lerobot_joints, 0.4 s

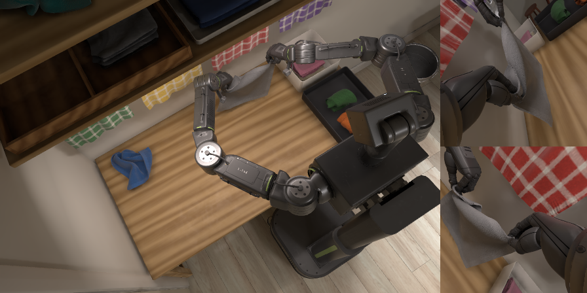R joints 78 35 -78 102 42 -66 56, 603 -57 1088, 20 6 -98, 94 28 20, 0, tips 14 40 101, 19 48 106, 3 46 104, -11 41 103, -23 43 92. L joints 79 36 -81 68 104 -58 -49, 634 147 1030, 10 3 -99, -31 95 0, 0, tips 13 -31 106, 16 -44 106, 4 -43 105, -11 -38 102, -23 -40 92. Torso joints 802. Base. Camera -59 452 2288, 36 -11 -93, -52 -85 -10
{"right_j1.pos": 78.0, "right_j2.pos": 34.6, "right_j3.pos": -78.1, "right_j4.pos": 102.5, "right_j5.pos": 42.5, "right_j6.pos": -66.0, "right_j7.pos": 55.7, "right_grip.pos": 0, "right_thumb_x.pos": 13.7, "right_thumb_y.pos": 40.2, "right_thumb_z.pos": 101.3, "right_index_x.pos": 18.9, "right_index_y.pos": 47.7, "right_index_z.pos": 105.7, "right_middle_x.pos": 3.4, "right_middle_y.pos": 45.7, "right_middle_z.pos": 104.5, "right_ring_x.pos": -10.7, "right_ring_y.pos": 41.0, "right_ring_z.pos": 102.5, "right_little_x.pos": -22.7, "right_little_y.pos": 42.6, "right_little_z.pos": 92.2, "left_j1.pos": 79.4, "left_j2.pos": 36.0, "left_j3.pos": -81.2, "left_j4.pos": 68.5, "left_j5.pos": 103.5, "left_j6.pos": -58.0, "left_j7.pos": -49.0, "left_grip.pos": 0, "left_thumb_x.pos": 13.5, "left_thumb_y.pos": -31.4, "left_thumb_z.pos": 106.1, "left_index_x.pos": 16.3, "left_index_y.pos": -43.5, "left_index_z.pos": 105.7, "left_middle_x.pos": 3.8, "left_middle_y.pos": -42.5, "left_middle_z.pos": 105.3, "left_ring_x.pos": -10.6, "left_ring_y.pos": -38.0, "left_ring_z.pos": 101.8, "left_little_x.pos": -22.7, "left_little_y.pos": -40.0, "left_little_z.pos": 91.8, "t1.pos": 801.9, "forward.pos": 0.0, "left.pos": 0.0, "turn_left.pos": 0.0}

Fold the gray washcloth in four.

{"right_j1.pos": 78.0, "right_j2.pos": 34.6, "right_j3.pos": -78.1, "right_j4.pos": 102.5, "right_j5.pos": 42.5, "right_j6.pos": -66.0, "right_j7.pos": 55.7, "right_grip.pos": 0, "right_thumb_x.pos": 17.1, "right_thumb_y.pos": 62.6, "right_thumb_z.pos": 87.4, "right_index_x.pos": 16.2, "right_index_y.pos": 29.5, "right_index_z.pos": 97.3, "right_middle_x.pos": 4.0, "right_middle_y.pos": 37.8, "right_middle_z.pos": 100.5, "right_ring_x.pos": -10.7, "right_ring_y.pos": 41.0, "right_ring_z.pos": 102.5, "right_little_x.pos": -22.6, "right_little_y.pos": 42.5, "right_little_z.pos": 92.2, "left_j1.pos": 79.4, "left_j2.pos": 36.0, "left_j3.pos": -81.2, "left_j4.pos": 68.5, "left_j5.pos": 103.5, "left_j6.pos": -57.9, "left_j7.pos": -49.0, "left_grip.pos": 0, "left_thumb_x.pos": 14.4, "left_thumb_y.pos": -53.4, "left_thumb_z.pos": 98.2, "left_index_x.pos": 16.3, "left_index_y.pos": -31.2, "left_index_z.pos": 100.9, "left_middle_x.pos": 4.0, "left_middle_y.pos": -38.0, "left_middle_z.pos": 102.8, "left_ring_x.pos": -10.5, "left_ring_y.pos": -37.9, "left_ring_z.pos": 101.8, "left_little_x.pos": -23.1, "left_little_y.pos": -40.7, "left_little_z.pos": 91.8, "t1.pos": 801.9, "forward.pos": 0.0, "left.pos": 0.0, "turn_left.pos": 0.0}
